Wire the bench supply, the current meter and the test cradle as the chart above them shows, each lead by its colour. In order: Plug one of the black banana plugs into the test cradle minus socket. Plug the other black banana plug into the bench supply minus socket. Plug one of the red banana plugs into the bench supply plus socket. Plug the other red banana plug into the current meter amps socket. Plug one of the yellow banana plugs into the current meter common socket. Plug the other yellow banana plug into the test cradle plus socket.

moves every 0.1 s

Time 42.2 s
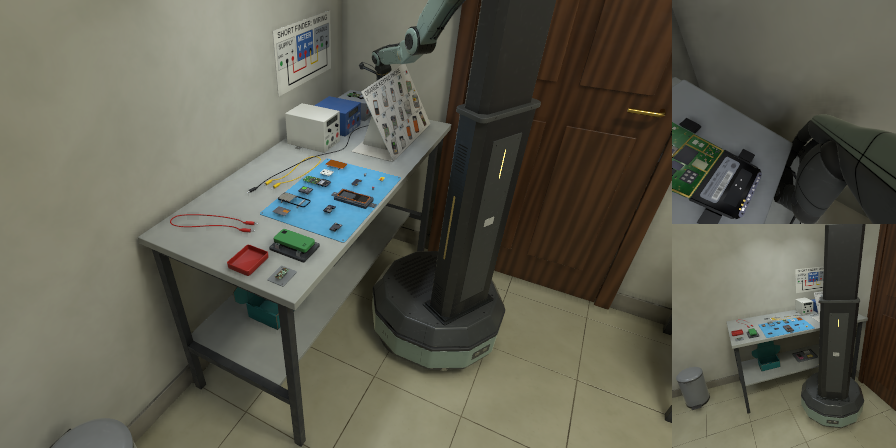C536 R547709777479594473555535576000t521546627i524569631m508554576r487552568e575610693

R500499499
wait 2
R499499500t502511494i502488493
R498499500t500501500i500499500
Rt500499500i500501500
hold
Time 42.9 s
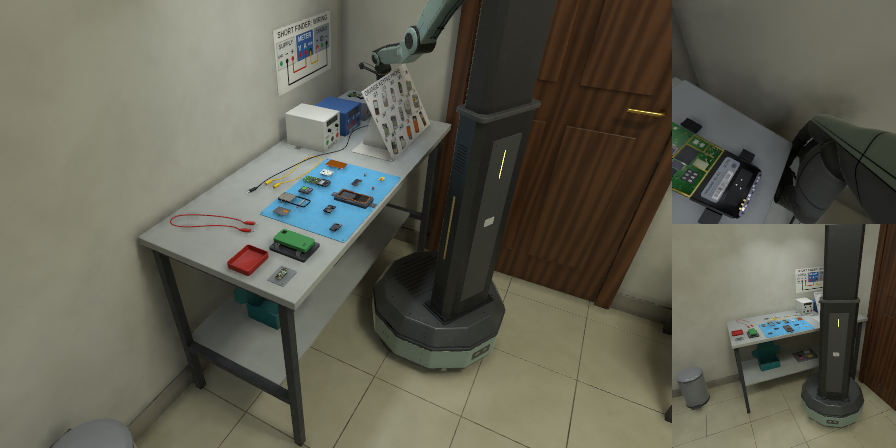C536 R547708777479594473555535576000t520545628i524571631m508554576r487552568e575609694

R500500499t500499499i500500499
R501500499i500500499
R501498500t501495500i500503499m500500501r500500501
R502496501t501491501i499508499m500499506r500498505
R503492501t501491501m500500507r500497508
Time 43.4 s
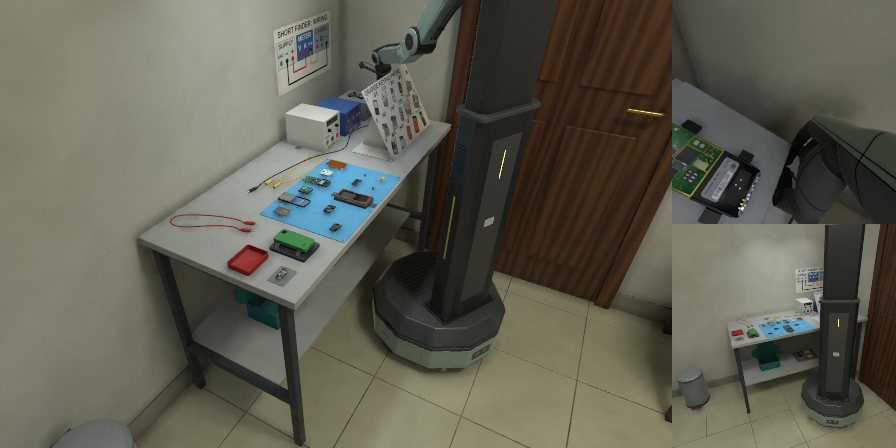C536 R547708777479594473555534576003t521542627i524574630m508554577r487552568e575610693

R504487501t501494501i499504500m500500507r500497508
R505479498m500500507r500499506
R506473494i500499500m500499506r500500504
R503473485501499500500
R499474479501497500500
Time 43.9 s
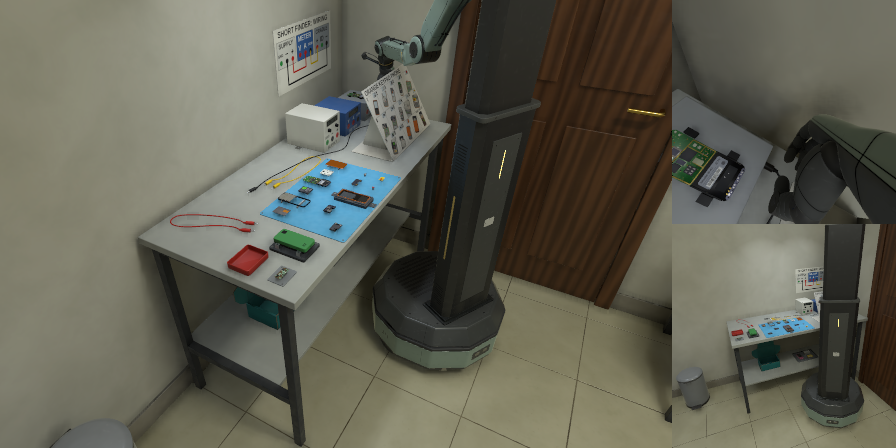C536 R550696774479594474554533577012t522534629i523579630m508552589r487549579e579617684

R493477471501495500500
R485480463502493500500
R478485456503492500500
R472489451503490500500
R469491447504489500500
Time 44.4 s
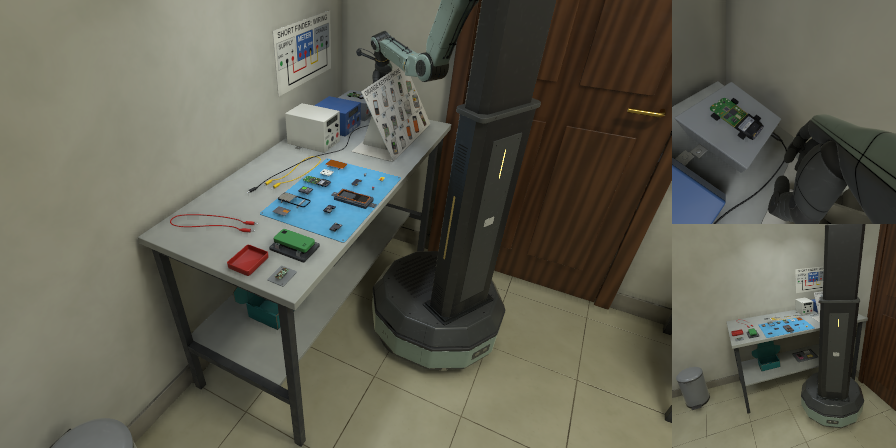C536 R541686753483596477543528585012t522534629i523579630m508552589r487549579e583626663

R467492446504488500500
R467493446504488501500
R467493447504489502500
R467493447504488502500
R467493447504488502500
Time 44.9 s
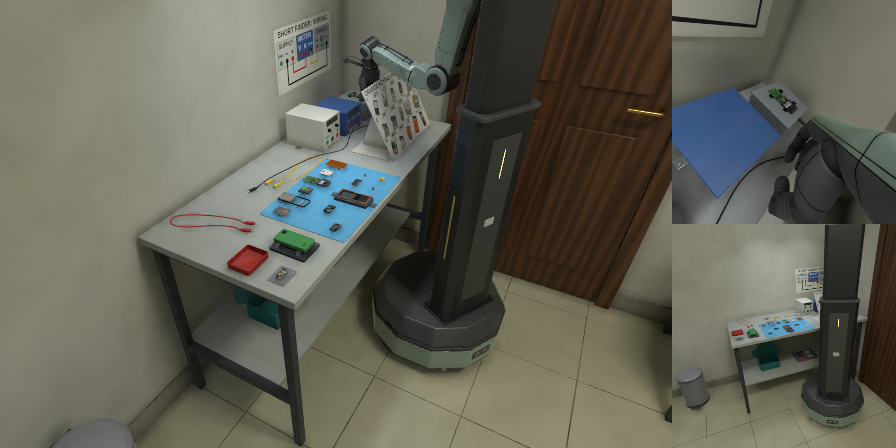C536 R523681724487598483523519595012t522534629i523579630m508552589r487549579e589630644

R467493447504488502500
R467492447504488502500
R466493447504488503500
R465496448504488503500
R463498451506488504500
